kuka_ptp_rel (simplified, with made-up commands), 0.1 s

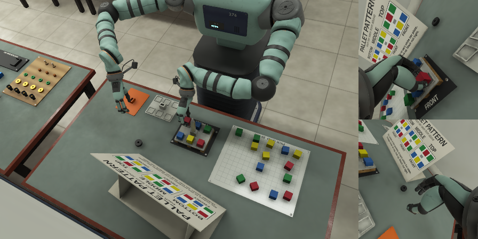R joints 62 75 -49 104 95 -64 45, 561 -250 149, -5 14 -99, 94 34 0, 38, tips 13 14 104, 18 65 105, 3 64 105. L joints 80 20 -75 98 78 -124 129, 482 -28 56, 0 21 -98, -100 1 0, 20, tips 13 -23 104, 17 -56 105, 3 -56 106. Torso joints 205. Base. Camera 1024 313 1008, -46 -32 -83, -43 89 -11

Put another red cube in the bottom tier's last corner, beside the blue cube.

R: GRIP(38.4)
L: PTP_REL {A1 0.08, A2 -0.27, A3 -0.31, A4 -0.26, A5 -0.21, A6 -0.27, A7 0.11}
L: GRIP(5.0)
